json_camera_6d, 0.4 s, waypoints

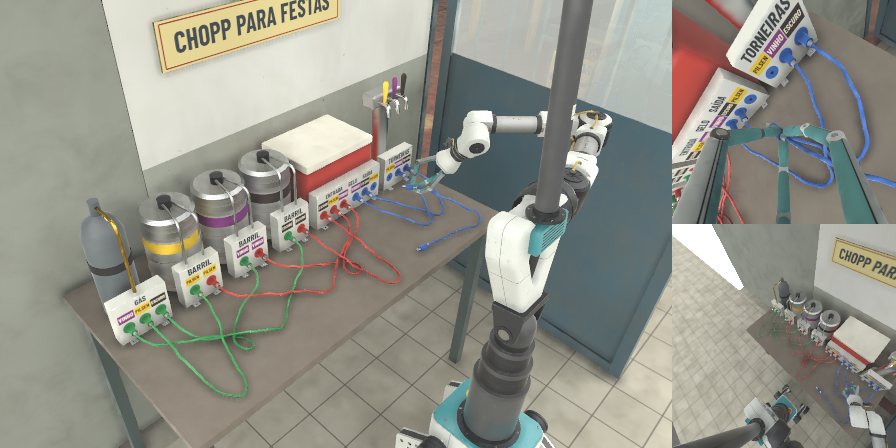R 276 -131 1943, -54 44 72, 68 73 7, 9, tips 0 -13 197, 6 2 199, -12 6 199. Base. Camera 1973, 1 -79 -61
{"arm": {"position": [0.276, -0.131, 1.943], "rotation": [0.490, -0.526, 0.695, 0.685, 0.726, 0.066], "gripper": 0.009, "thumb": [0.000, -0.013, 0.197], "index": [0.006, 0.002, 0.199], "middle": [-0.012, 0.006, 0.199]}, "base": [0.000, 0.000, 0.000]}

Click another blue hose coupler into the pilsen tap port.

{"arm": {"position": [0.259, -0.149, 1.999], "rotation": [0.671, -0.450, 0.589, 0.560, 0.829, -0.005], "gripper": 0.000, "thumb": [0.000, -0.009, 0.196], "index": [-0.007, 0.000, 0.194], "middle": [0.000, 0.000, 0.194]}, "base": [0.000, 0.000, 0.000]}
